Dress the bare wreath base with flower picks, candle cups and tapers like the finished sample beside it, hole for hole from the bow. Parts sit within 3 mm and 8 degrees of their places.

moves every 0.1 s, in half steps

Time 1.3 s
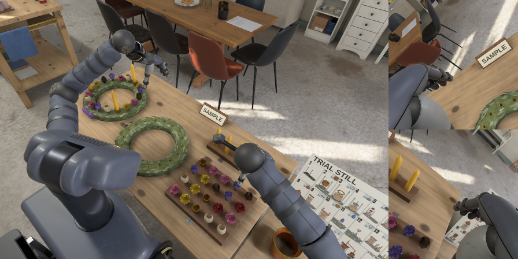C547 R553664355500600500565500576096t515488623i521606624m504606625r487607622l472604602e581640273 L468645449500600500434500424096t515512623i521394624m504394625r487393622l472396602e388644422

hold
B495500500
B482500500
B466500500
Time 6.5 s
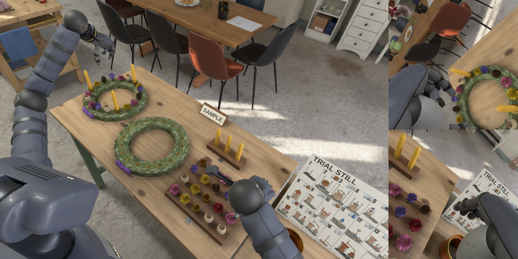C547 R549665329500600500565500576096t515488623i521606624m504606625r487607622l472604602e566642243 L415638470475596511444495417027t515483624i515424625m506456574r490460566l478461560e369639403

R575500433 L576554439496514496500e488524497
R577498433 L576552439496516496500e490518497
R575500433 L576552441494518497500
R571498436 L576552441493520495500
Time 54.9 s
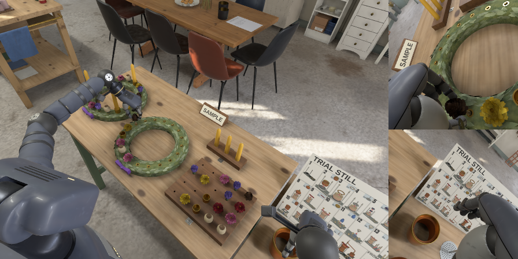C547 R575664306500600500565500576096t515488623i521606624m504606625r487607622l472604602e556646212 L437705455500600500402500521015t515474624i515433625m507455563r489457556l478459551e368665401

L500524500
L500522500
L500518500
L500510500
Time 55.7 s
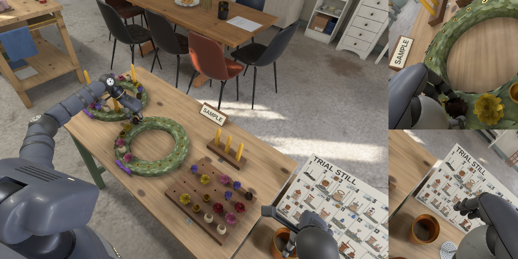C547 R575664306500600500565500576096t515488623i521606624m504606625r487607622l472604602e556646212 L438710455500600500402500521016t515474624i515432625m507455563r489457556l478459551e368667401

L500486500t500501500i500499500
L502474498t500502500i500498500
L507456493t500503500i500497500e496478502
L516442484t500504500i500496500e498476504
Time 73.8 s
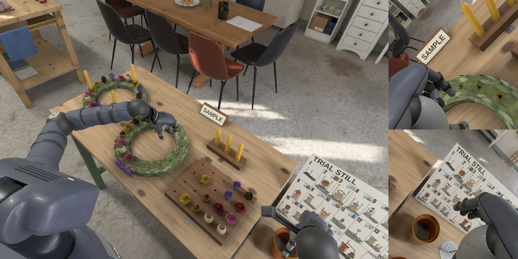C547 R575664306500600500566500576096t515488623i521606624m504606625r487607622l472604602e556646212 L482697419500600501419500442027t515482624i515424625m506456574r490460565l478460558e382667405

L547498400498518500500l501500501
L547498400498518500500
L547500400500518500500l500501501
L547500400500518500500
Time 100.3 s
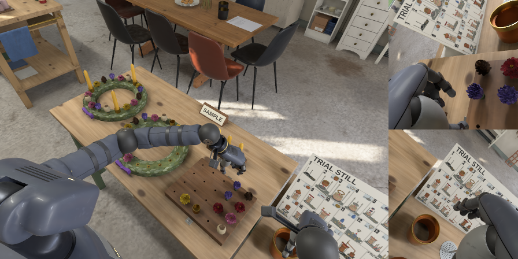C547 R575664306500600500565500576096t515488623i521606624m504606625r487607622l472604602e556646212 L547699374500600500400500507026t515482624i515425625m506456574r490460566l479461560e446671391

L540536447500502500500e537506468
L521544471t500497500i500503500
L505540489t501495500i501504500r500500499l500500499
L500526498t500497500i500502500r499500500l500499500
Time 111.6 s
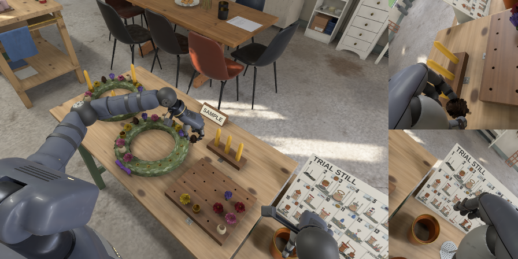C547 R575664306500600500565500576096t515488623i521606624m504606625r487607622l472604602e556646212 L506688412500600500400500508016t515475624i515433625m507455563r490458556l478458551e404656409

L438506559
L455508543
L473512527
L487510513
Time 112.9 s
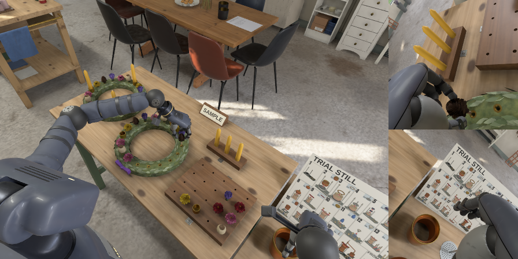C547 R575664306500600500565500576096t515488623i521606624m504606625r487607622l472604602e556646212 L495702423500600500400500508016t515475624i515433625m507455563r490458556l478458551e395662408

L500532500
L500528498
L500526498
L500522500
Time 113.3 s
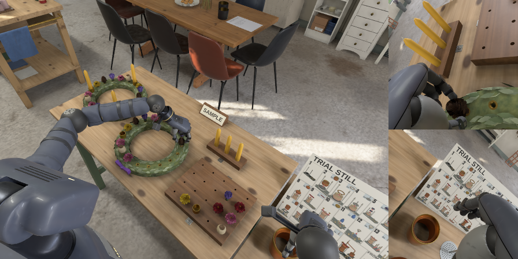C547 R575664306500600500565500576096t515488623i521606624m504606625r487607622l472604602e556646212 L495708423500600500400500508016t515475624i515433625m507455563r490458556l478458551e395665407

hold
L500504500t502491498r500499499
hold
hold
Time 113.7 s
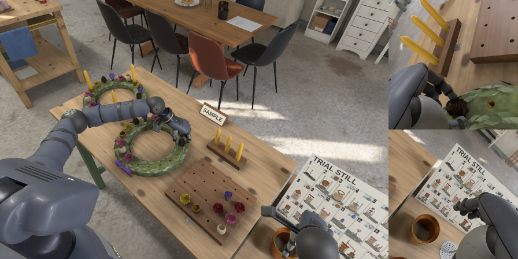C547 R575664306500600500565500576096t515488623i521606624m504606625r487607622l472604602e556646212 L495710423500600500400500508016t515475624i515433625m507455563r490457556l478458551e395665407

L500500500t501496499i501504499
L500496500t499500500i500501500r500501500
L500486500t500502500i500499500
L500474498t500503500i500497500e498484502
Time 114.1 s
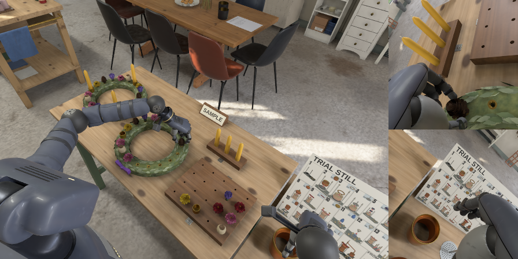C547 R575664306500600500565500576096t515488623i521606624m504606625r487607622l472604602e556646212 L495708423500600500400500508019t515477624i515431625m507455563r490458556l478458551e395665407

L505454491t500504500i500496500e502476504
L511442477t500505500i500493500m500501503r500501502l500501501e509472505
L530452446500502500500m500501507r500501503l501503503
L545472416500504500500m500502507r500501507l501502505
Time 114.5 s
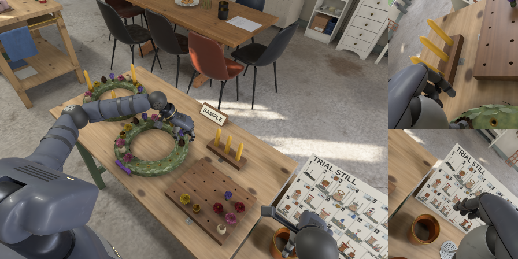C547 R575664306500600500565500576096t515488623i521606624m504606625r487607622l472604602e556646212 L499698415500600500400500509026t515482624i515425625m507456568r490459558l479460553e397660408

L553488401500504500500m500500506l500501503
L555496399500504500500m500500504r500501504l500500502
L555498399500504500500m500500503r500500502l500500502
L555500399500506500500r500500502e562496493
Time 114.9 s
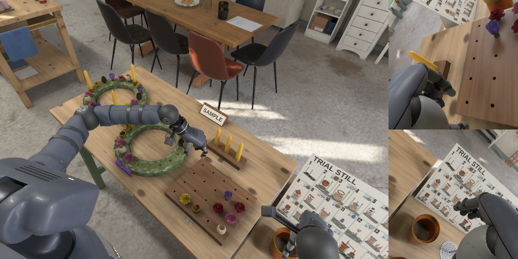C547 R575664306500600500566500576096t515488623i521606624m504606625r487607622l472604602e556646212 L511697393500600500401500512027t515482624i515424625m507457573r490460564l478461557e408660408

L555500399500506500500r500500502e563492491
L555498401500506500500m500500501r500500502l500500502
L553498401
L553500399500504498500
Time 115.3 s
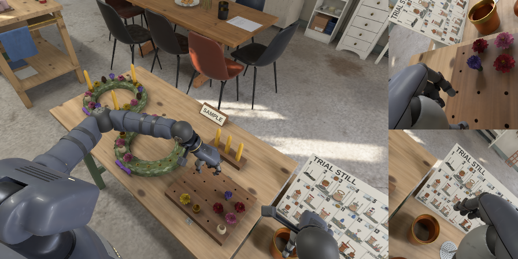C547 R576664306500600500565500576096t515488623i521606624m504606625r487607622l472604602e556646212 L523697372499600501401499515027t515482624i515424625m507457574r490460566l478461559e423659405

L553500399500506498500l501500501
L555500399498506500500
L555504401498504500500
L554512403500504500500e577498453
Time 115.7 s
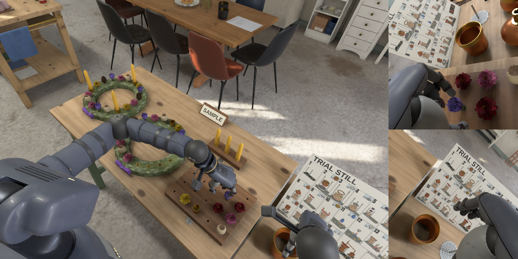C547 R576664306500600500565500576096t515488623i521606624m504606625r487607622l472604602e556646212 L535698351499600500402500519027t515482624i515424625m507457574r490460566l479461559e440660397

L548528410e567506452
L541544421500502498500e557516453
L525556451500502498500e531530468
L510556481t500497500i500503500e508532485
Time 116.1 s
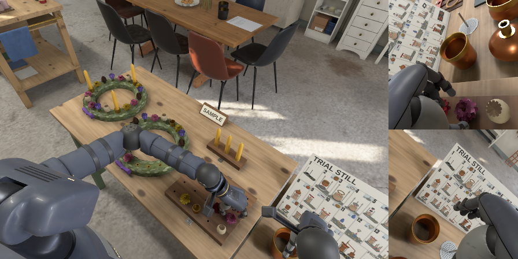C547 R576664305500600500565500576096t515488623i521606624m504606625r487607622l472604602e556646212 L543707337500600500402500521027t515482624i515424625m507457574r490460566l479461559e452663388

L502544498t500496500i500504500m500500499r500500499
L498530500t500498500i500502500m499500500r499500500
L498514500t500497500i500503500
Lt500501500i500499500
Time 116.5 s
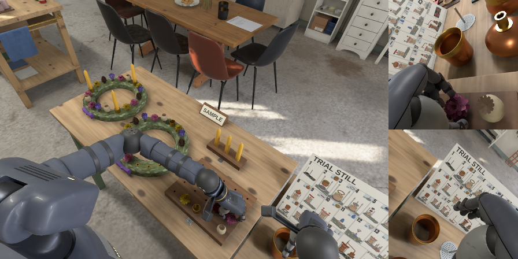C547 R575664306500600500565500576096t515488623i521606624m504606625r487607622l472604602e556646212 L543713337500600500402500521022t515479624i515428625m506457574r490460566l479461559e452667387

Lt500501500i500499500
Lt500501500i500499500
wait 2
Lt500495500i500505500
hold
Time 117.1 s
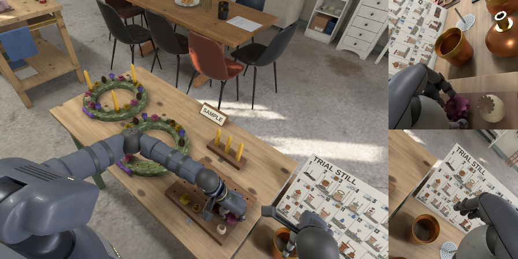C547 R576664306500600500565500576096t515488623i521606624m504606625r487607622l472604602e556646212 L543713337500600500402500521020t515478624i515429625m506457574r490460566l479461560e452667387

hold
Lt500499500i500502500
Lt500495499i500506499m500500499r500500499l500500499
Lt501492498i501509498m501500497r501500497l500500497
L500494500l501500497
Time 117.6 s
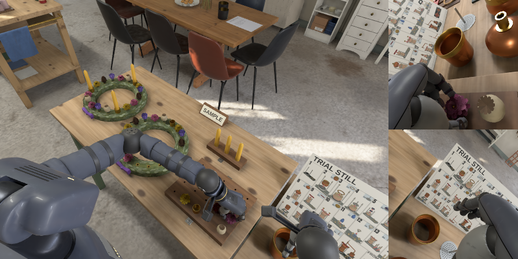C547 R576664306500600500565500576096t515488623i521606624m504606625r487607622l472604602e556646212 L543713337500600500402500521018t515476624i515430625m506457573r490460565l479461558e452667387

L500484500t500492498i501509498m500500497r500500497
L500466500m500500497r500500497l501499498
L500448500t500492499m500500497l500500498
L493432509m500500497r500500497l500500498
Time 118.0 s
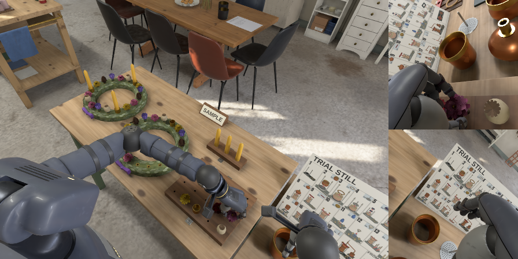C547 R576664306500600500565500576096t515488623i521606624m504606625r487607622l472604602e556646212 L543706337500600500402500521017t515476624i515430625m506457569r490460561l479460555e452664388

L481418526500502500500m500500497r500500497l500500498
L464426552
L448448576500504500500m500500497r500499498l500499498e439472549
L438472590500506502500
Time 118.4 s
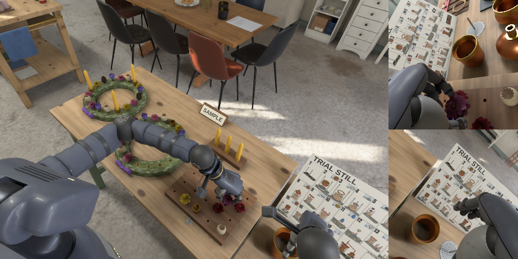C547 R576665305500600500565500576096t515488623i521606624m504606625r487607622l472604602e556646212 L536692347501600500403501522018t515476624i515430625m506457565r490460558l479460553e445657395

L434488594
L434498594498504500500m500499499r499499499l500499499
L434502594498506500500
L434502596500506502500
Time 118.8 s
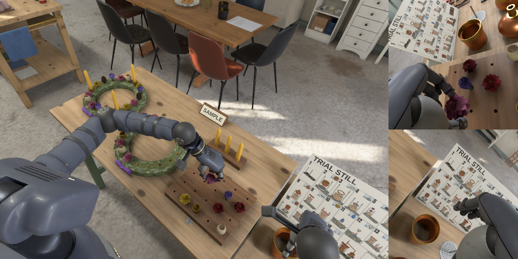C547 R576664306500600500565500576096t515488623i521606624m504606625r487607622l472604602e556646212 L523690365501600500403501525018t515476624i515430625m506456564r490459557l478459552e426658404

L434500596500506502500m500499499r500499499e416500524
L436500594500506500500e418496519
L436500594500506500500
L434500594
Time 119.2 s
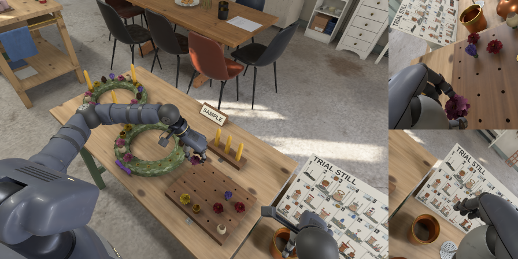C547 R575664306500600500566500576096t515488623i521606624m504606625r487607622l472604602e556646212 L508690387501600500405501530018t515476624i515430625m506455563r490458556l478459551e408658408

L434500596500504502500
L440502589500504500500
L446506578500504500500
L458508559
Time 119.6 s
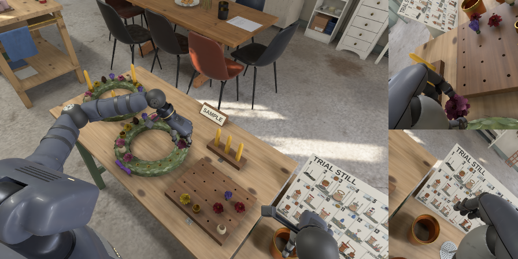C547 R575664306500600500565500576096t515488623i521606624m504606625r487607622l472604602e556646212 L494691406501600500406501533018t515476624i515430625m506455563r490458556l478459551e396660408

L474510537
L488508519
hold
hold
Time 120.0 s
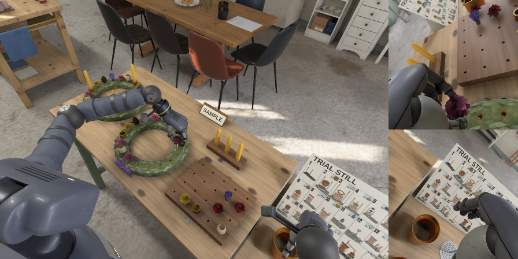C547 R576664306500600500565500576096t515488623i521606624m504606625r487607622l472604602e556646212 L491692411500600500406500533018t515476624i515430625m506455563r490458556l478459551e393660408

hold
L498510500
L498524500
L498544500e492512497
L500556498e494514497
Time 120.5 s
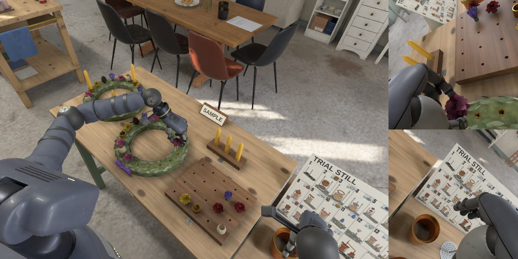C547 R575664306500600500565500576096t515488623i521606624m504606625r487607622l472604602e556646212 L491697411500600500406500533018t515476624i515430625m506455563r490458556l478459551e392662408

L500554500
L500544500
L500534500
L500530498
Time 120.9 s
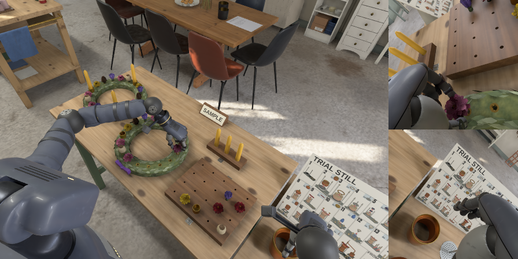C547 R575664306500600500565500576096t515488623i521606624m504606625r487607622l472604602e556646212 L491707411500600500406500533018t515476624i515430625m506455563r490458556l478459551e392666407

L500526500
L500520500
L500512500
hold
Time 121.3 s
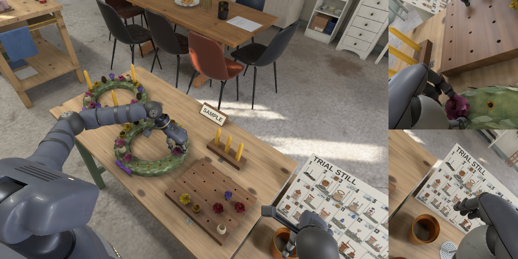C547 R575664306500600500565500576096t515488623i521606624m504606625r487607622l472604602e556646212 L491711411500600500406500533018t515476624i515430625m506455563r490458556l478459551e392667407

hold
Lt500494499i501506499r500499499
L500496500t500498500i500502500r500499500
L498488500t500501500i500499500r500501500
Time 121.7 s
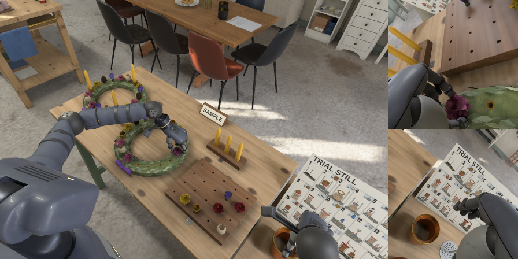C547 R575664306500600500565500576096t515488623i521606624m504606625r487607622l472604602e556646212 L491711411500600500406500533019t515477624i515430625m506455563r490457556l478459551e392667407

L500476498t500502500i500498500r500501500
L501456492t500503500i500497500
L504442479t500504500i500496500
L508444449500496500500t500504500i500496500m500501505r500500503l500501501
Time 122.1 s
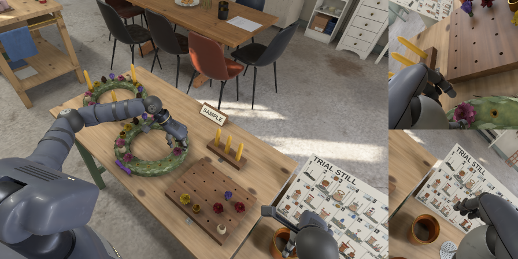C547 R575664306500600500565500576096t515488623i521606624m504606625r487607622l472604602e556646212 L491701408500600500406500533025t515480624i515426625m506455563r490458556l478459551e392664407

L515458416500494500500t500503500m500501506r500501504l501502505
L517476397500494502500m500500506r500501508l500501504e515482504
L518490393500492500500m500500506l500501503
L520498393500492500500m500500505l500500502
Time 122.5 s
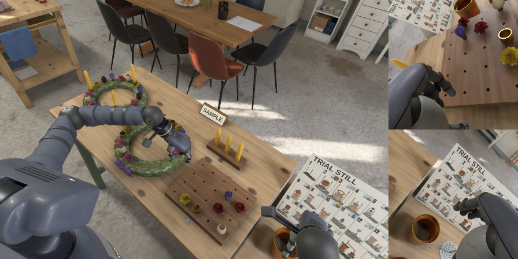C547 R576664305500600500566500576096t515488623i521606624m504606625r487607622l472604602e556646212 L495697387500600500404500528027t515482624i515424625m506456571r490459564l478460556e394661408

L518502391500492500500m500501504r500500502
L518506393500492500500l501500502
L518512395498492500500
L516530406498494500500r500500501l500500502
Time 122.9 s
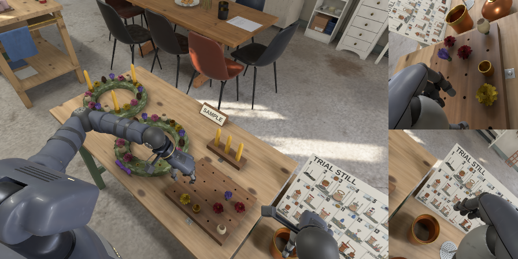C547 R575664306500600500565500576096t515488623i521606624m504606625r487607622l472604602e556646212 L499699364500600500403500522027t515482624i515424625m506457574r490460566l479461558e404663408

L513548422
L507556453500498500500
L502554482t500499500
L500542498t500495499i500505499r500500499
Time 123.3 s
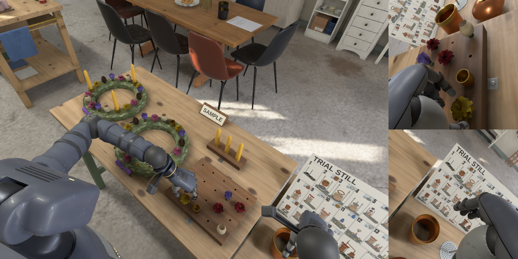C547 R576664306500600500565500576096t515488623i521606624m504606625r487607622l472604602e556646212 L501710356500600500402500521027t515482624i515424625m506457574r490460566l478461559e411670406

L500528500t500497500i500503500r500501500
L500512500t500496500i500504500r500500499
L500504500t500501500i500499500r499500500
Lt500501500i500499500r499500500
hold
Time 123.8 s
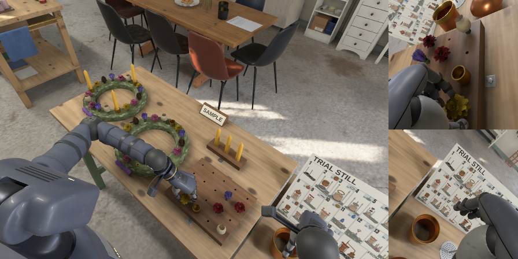C547 R575664306500600500565500576096t515488623i521606624m504606625r487607622l472604602e556646212 L501713356500600500402500521023t515479624i515427625m506457574r489460566l478460559e410672405

Lt500496500i500503500
Li500504500r501500500
Lt500496500i500504500
Lt500501500i499500500
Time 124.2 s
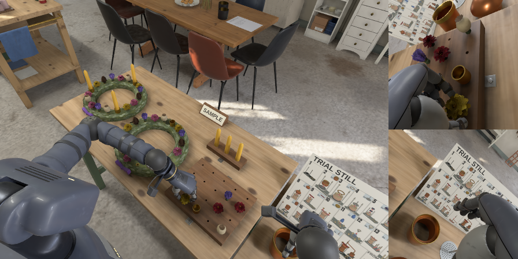C547 R575664306500600500565500576096t515488623i521606624m504606625r487607622l472604602e556646212 L501713356500600500402500521019t515477624i515429625m506457574r490460566l478460559e410672405

Lt500496499i500504499m500500499r500500499
Lt501492498i501508498m500500497r500500497l501500497
L500498500
L500490500t500492499m500500497r500500497
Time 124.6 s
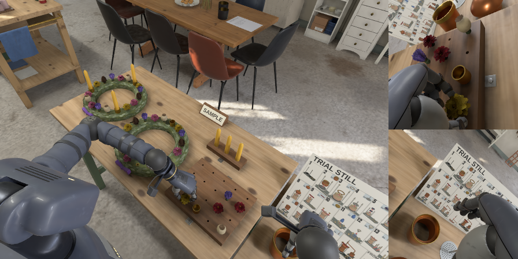C547 R575664306500600500565500576096t515488623i521606624m504606625r487607622l472604602e556646212 L501712356500600500402500521017t516476624i515430625m506457571r490460563l479460557e410672405

L500478500t500493499i501507499m500500497r500500497l501500498
L500460500m500500497r500500497l500500498
L498444502m500500497r500500497l500500498
L494428515m500500497r500500497l500500498e495454511
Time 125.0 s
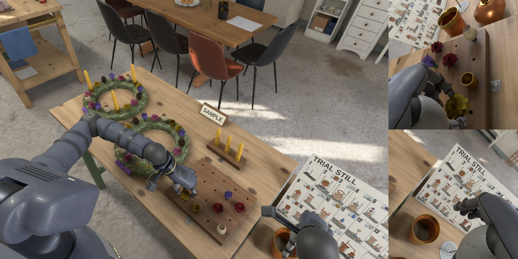C547 R576664306500600500565500576096t515488623i521606624m504606625r487607622l472604602e556646212 L500703356500600500402500521017t515476624i516430625m507457567r491460560l479460554e411668406

L488420534e481450512
L477434563m500500497r500499498l500499498e451460514
L467456586e435474509
L461478601e424486505
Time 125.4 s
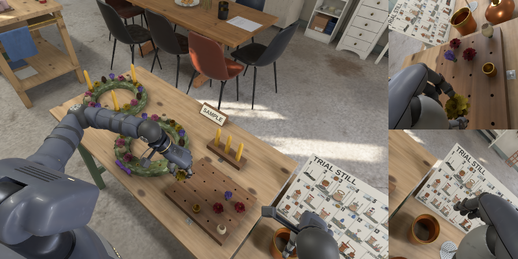C547 R575664305500600500565500576096t515488623i521606624m504606625r487607622l472604602e556646212 L495691371500600500402500521017t515476624i516430625m507457564r491459557l479459552e402659408

L461492603m500499499r499499499l500499499e426494500
L461500603e433500495
L463502601e441498495
L466506590m500499499r500498499
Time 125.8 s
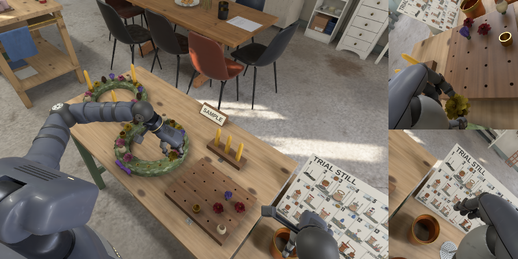C547 R575664306500600500565500576096t515488623i521606624m504606625r487607622l472604602e556646212 L488690390500600500402500521018t515476624i516430625m507456563r490459557l478459551e388658408

L472506576
L482506550
L489510529
hold
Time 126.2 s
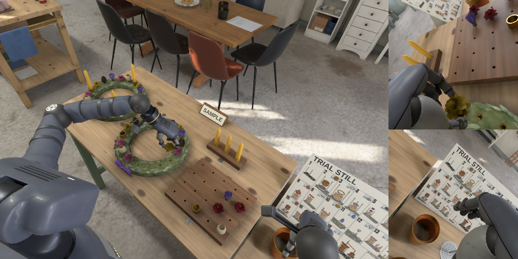C547 R575664306500600500565500576096t515488623i521606624m504606625r487607622l472604602e556646212 L483692402500600500402500521018t515476624i516430625m506455563r490457556l478459551e382659407

hold
L500500500
hold
L500502500
L500510498
L500524498
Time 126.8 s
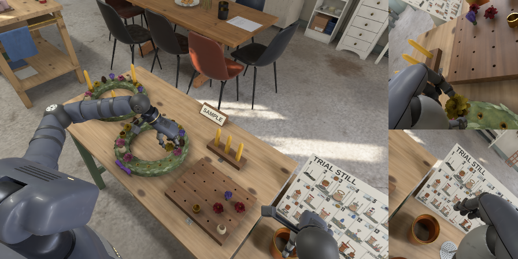C547 R575664306500600500565500576096t515488623i521606624m504606625r487607622l472604602e556646212 L483693402500600500402500521018t515476624i516430625m506455563r490457556l478459551e382659407

L498542500
L498556500
L498554500
L500542500
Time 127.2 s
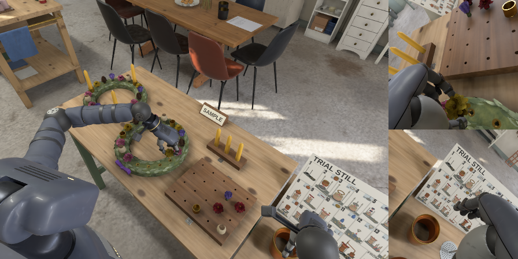C547 R575664306500600500565500576096t515488623i521606624m504606625r487607622l472604602e556646212 L483703402499600500402499521018t515476624i516430625m506455563r490457556l478459551e381663406

L500534500
L500530500
L500526500
L500522500
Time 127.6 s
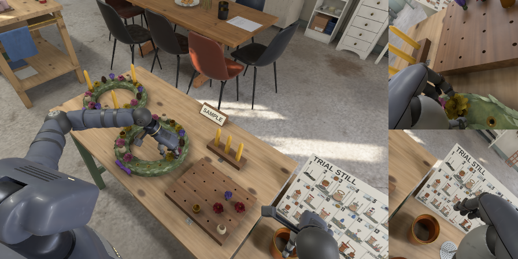C547 R575664306500600500565500576096t515488623i521606624m504606625r487607622l472604602e556646212 L483710402500600500402500521018t515476624i516430625m506455563r490457556l478459551e381666405

L500512500
hold
hold
Lt501494499i500506499
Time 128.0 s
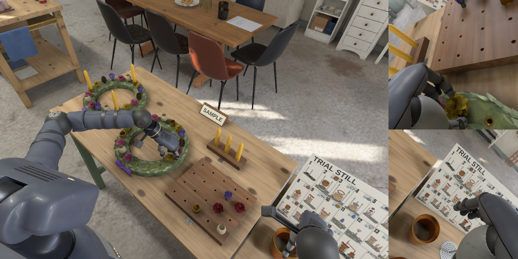C547 R575664306500600500565500576096t515488623i521606624m504606625r487607622l472604602e556646212 L483711402500600500402500521018t515476624i516430625m506455563r490457556l478459551e381666405

L500496500t500497500i500503500
L500486500t500501500i500499500
L500474498t500502500i501498500
L505454489t500503500i500497500e505478506
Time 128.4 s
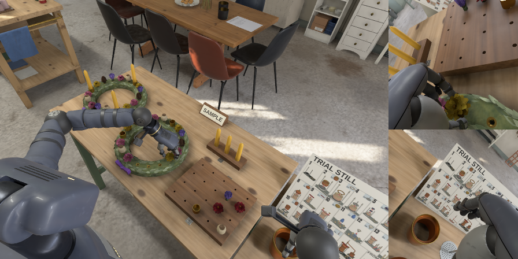C547 R575664306500600500565500576096t515488623i521606624m504606625r487607622l472604602e556646212 L483708402500600500402500521021t515477624i516428625m506455563r490457556l478459551e381666405

L511438475500502500500t500504500i500496500e515474508
L528444445500504500500t500504500i500497500m500501503r500501502l500501501e533480510
L543462417498506500500t500501500i499500500m500501506r500500504l500501504
L551480402498506500500i500501500r500501503l500501503
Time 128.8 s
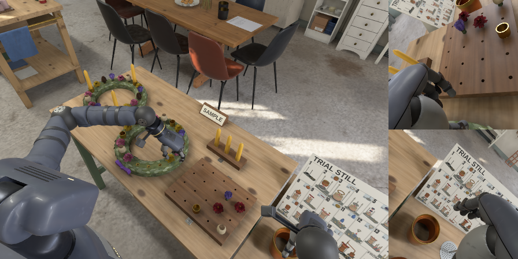C547 R575664306500600500565500576096t515488623i521606624m504606625r487607622l472604602e556646212 L490697388500600500403500524025t515481624i515425625m506456567r490458559l478460554e388662407

L551492398500506500500t500499500m500500506r500502506l501501505
L551498398500508500500t500501500m500500506r500502505l500500503
L551500398500508500500t500501500r500501505l500500503
L551504398500506500500r500500502l500500502
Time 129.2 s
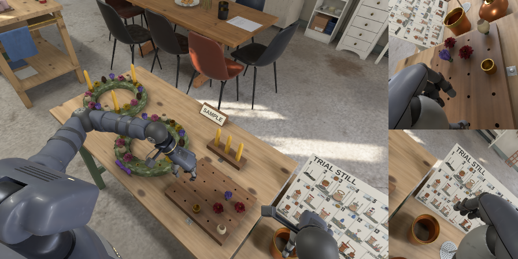C547 R575664306500600500565500576096t515488623i521606624m504606625r487607622l472604602e556646212 L501697367499600500404499529025t515481624i515426625m506456573r490460565l478460558e405663408

L551510398500506498500m500500501r500500502e589502486
L546526404500506498500e580512481
L539542417500506498500
L526554445l501501501
